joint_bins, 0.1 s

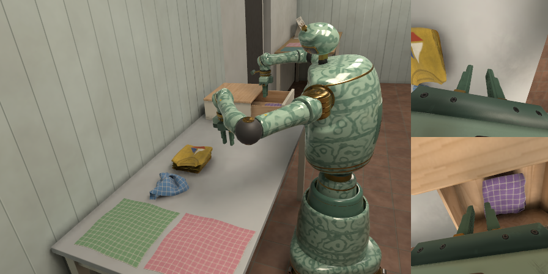R joints 111 72 -98 108 128 -109 70, 468 -384 937, 0 1 -100, 1 -100 -1, 22. L joints 96 61 -81 117 130 -112 -9, 452 262 932, -2 -8 -100, -98 20 0, 28. Torso joints 249. Base. Camera -48 1391 1558, 43 -79 -43, -90 -44 -9

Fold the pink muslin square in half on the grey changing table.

129 125 129 130 130 126 126 51 127 127 128 129 127 131 132 66 128 128 128 128
